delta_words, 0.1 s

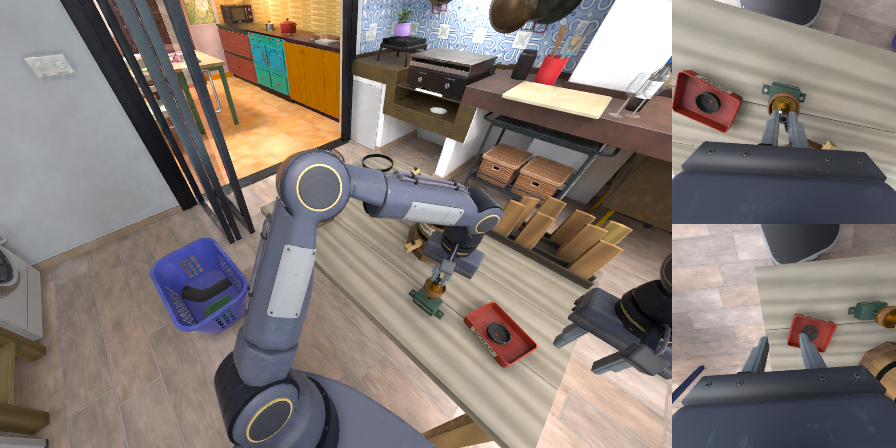R 411 443 141, 0 100 0, -67 0 74, 44. L 257 522 340, 0 100 0, -77 0 64, 12. Base. Camera 656, 0 70 71, 100 0 0

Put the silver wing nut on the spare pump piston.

L right 0 cw 2 open 30 B500500500
